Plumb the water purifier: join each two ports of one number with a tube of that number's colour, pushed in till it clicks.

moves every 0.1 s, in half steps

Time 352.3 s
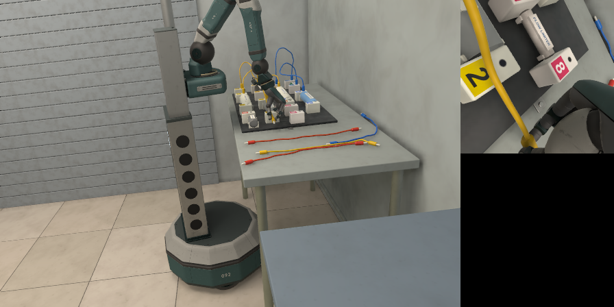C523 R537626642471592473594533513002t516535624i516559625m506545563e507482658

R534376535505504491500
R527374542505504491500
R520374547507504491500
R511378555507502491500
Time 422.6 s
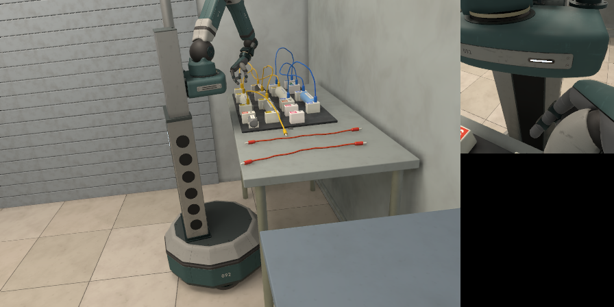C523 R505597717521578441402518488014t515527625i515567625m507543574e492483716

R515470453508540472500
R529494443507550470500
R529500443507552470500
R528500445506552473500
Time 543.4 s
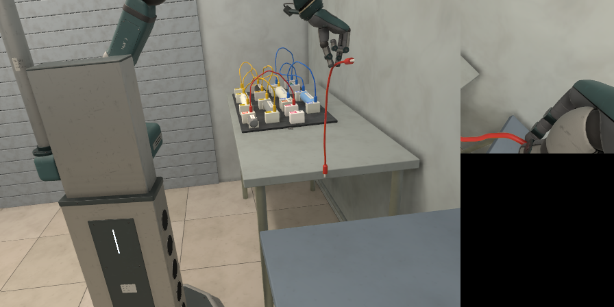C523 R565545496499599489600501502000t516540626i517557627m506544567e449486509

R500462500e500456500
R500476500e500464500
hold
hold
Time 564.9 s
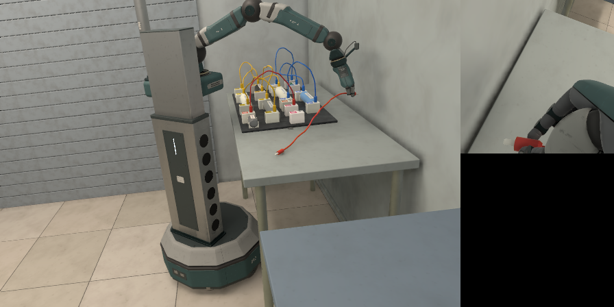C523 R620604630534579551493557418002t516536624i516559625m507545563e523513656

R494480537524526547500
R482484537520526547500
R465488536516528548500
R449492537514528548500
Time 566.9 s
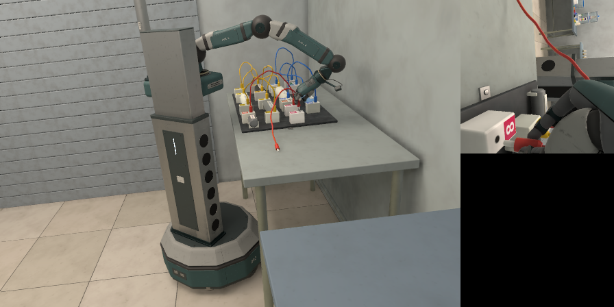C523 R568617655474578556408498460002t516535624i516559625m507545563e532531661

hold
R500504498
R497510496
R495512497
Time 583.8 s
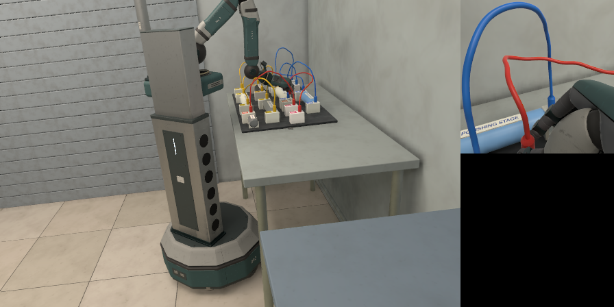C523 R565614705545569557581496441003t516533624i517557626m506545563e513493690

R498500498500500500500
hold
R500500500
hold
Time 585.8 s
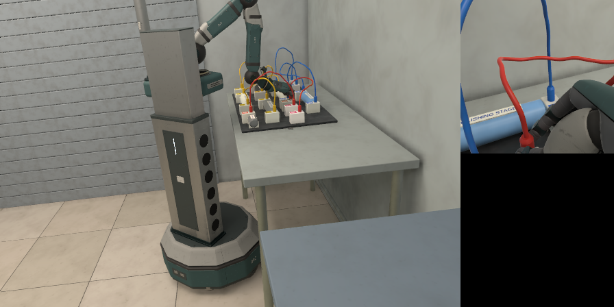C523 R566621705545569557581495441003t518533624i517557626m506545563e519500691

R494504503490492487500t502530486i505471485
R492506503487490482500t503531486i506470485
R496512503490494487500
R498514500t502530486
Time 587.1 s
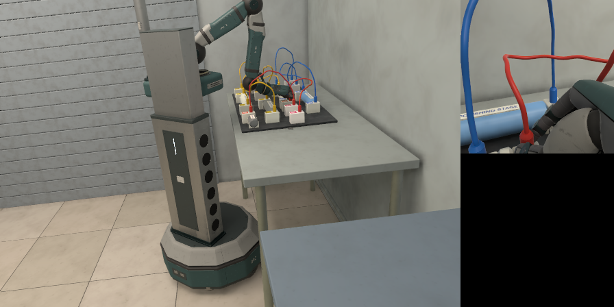C523 R565624705550568554582483446001t521536623i517558626m506545563e525508691

R500498500
R500498500
Rt499522491i504475488
Rt500508498i501491497
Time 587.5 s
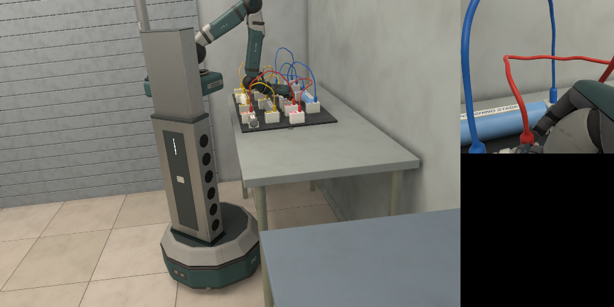C523 R565624705549568554582483446002t520535623i516557626m506545563e524507691

Rt500499500i500501500
Rt500497500i500503500
Rt500496500i500505500
Rt498491500i500510499m500498504
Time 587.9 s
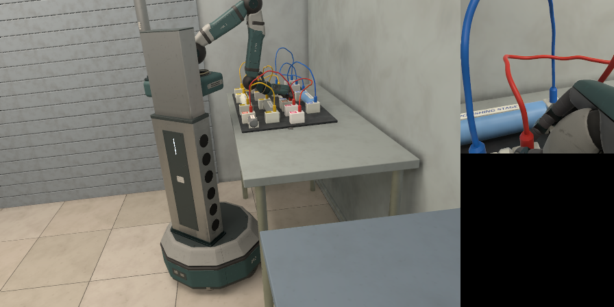C523 R565624705549569554582483446008t520531624i516562626m506545563e524507691

Rt496493500i499508499m500499504
Rt496497501i499504500m500500505
Ri499500500m500500506
Rm500501504
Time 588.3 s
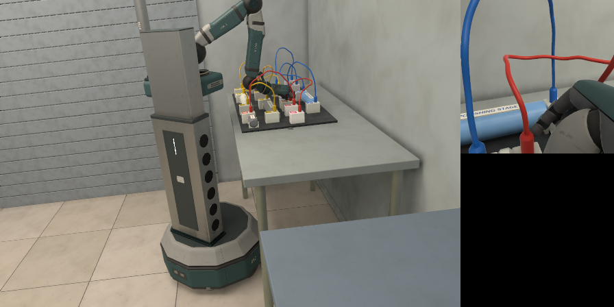C523 R565624705549569554582483446015t516526625i515568626m506544570e524507691

Rm500500502
Rm500500502
Rm500500502
Rm500500502
Rm500500502
R498498498
R490486489500502500500
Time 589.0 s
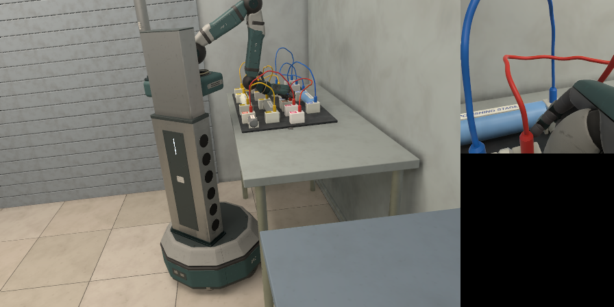C523 R565623705549569554582483446015t516526625i515568625m506544574e524507691

R485472480500504502500
R498452486501504508500
R516436499502502512500
R520422509503500516500
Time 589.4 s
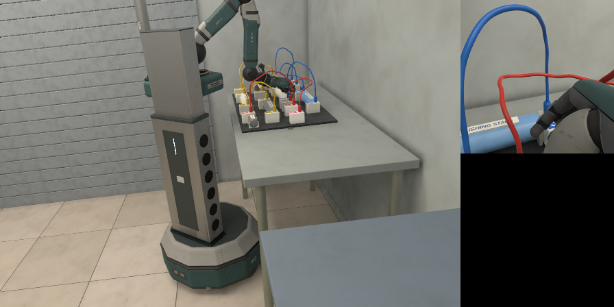C523 R565613703547571553582489444015t516526625i515568625m506544574e515496689

R514418512503500520500m500499501
R504416510503500520500
R497414509501500518500
R491408506499498518500
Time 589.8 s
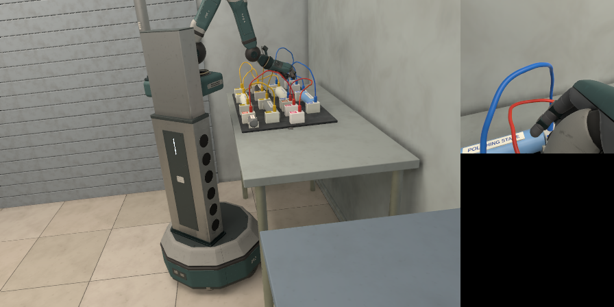C523 R566596705537576554582500443014t516526625i515568625m506543575e493478688

R486402504497498517500
R480398501496496515500
R474398500494496515500
R472398501494496515500
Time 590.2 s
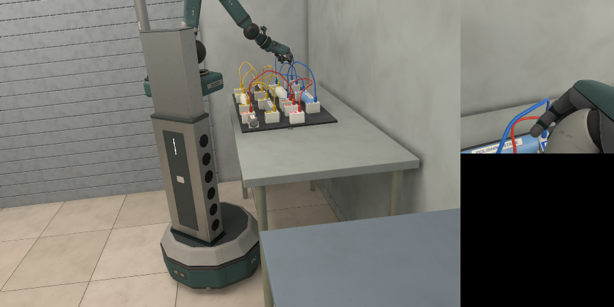C523 R561575705528581552583507445014t516526625i515568625m506543575e465468684

R472398502495496519500
R486400514497496529500
R502410528498498539500
R519438545500502551500
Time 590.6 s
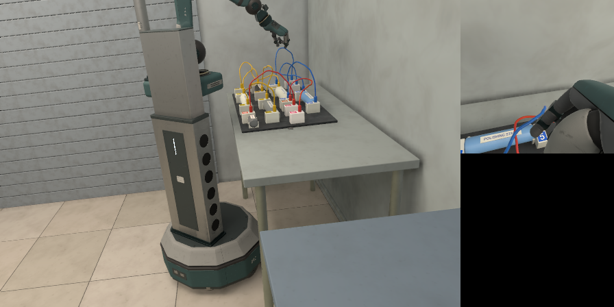C523 R558556708509585551581524446014t516526625i515568625m506543575e449467682

R529470556501506559500
R535490563498510561500
R535498565496510561500
R533500566491512560500
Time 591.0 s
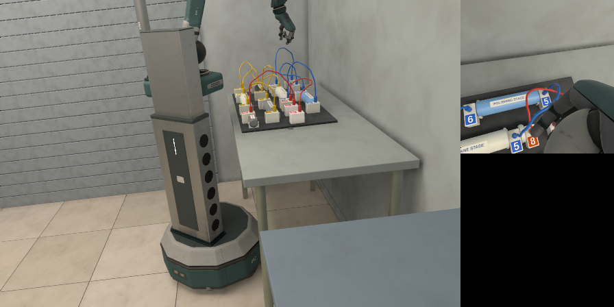C523 R564553720476583550560553440014t516526625i515568625m506543575e470469687

R533502566487514559500
R533502566483514557500
R533500564480514554500
R529500556479512548500
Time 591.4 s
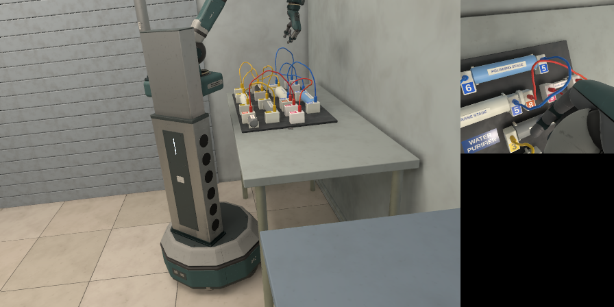C523 R569553734450574544530563428014t516526625i515568625m506543575e497482698

R525500545480510540500
R514500524488506524500
hold
hold
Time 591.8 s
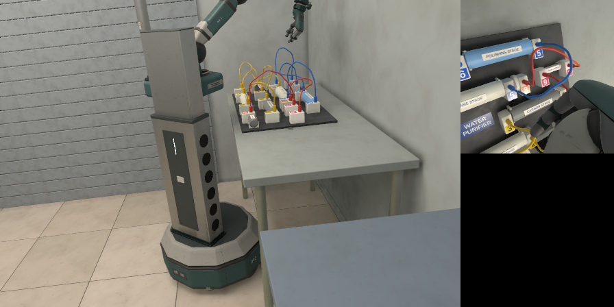C523 R571553739441570541518561422014t516526625i515568625m506543575e510495706

hold
hold
hold
R502500498
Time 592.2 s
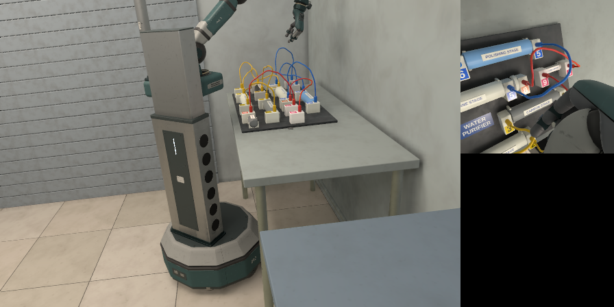C523 R571553738441570541518561423014t516526625i515568625m506543575e510494705

hold
hold
hold
hold
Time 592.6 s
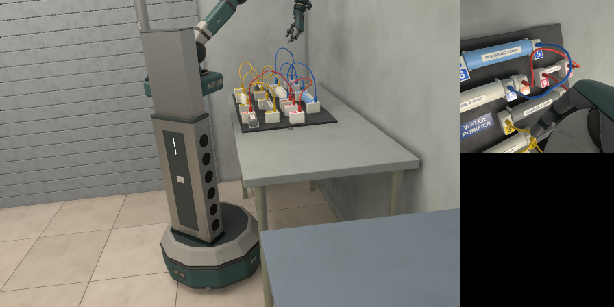C523 R571553738441570541518561423014t516526625i515568625m506543575e511495705

hold
hold
hold
hold
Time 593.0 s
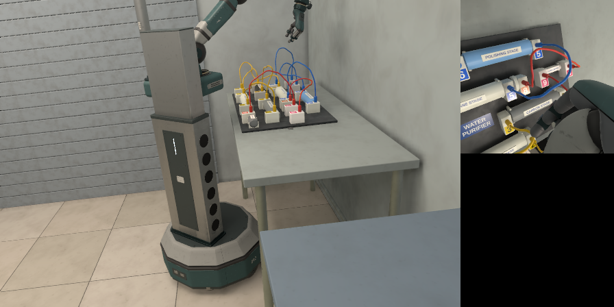C523 R571553738441570541518561423014t516526625i515568625m506543575e511495705

hold
hold
hold
hold
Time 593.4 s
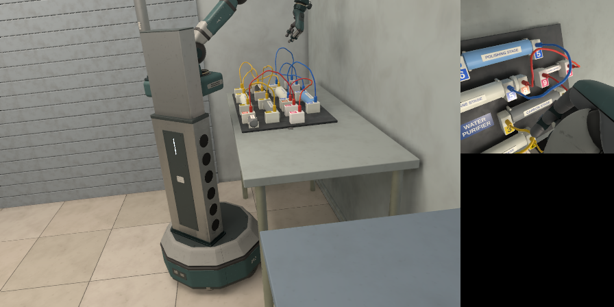C523 R571553738441570541518561423014t516526625i515568625m506543575e511495705

done
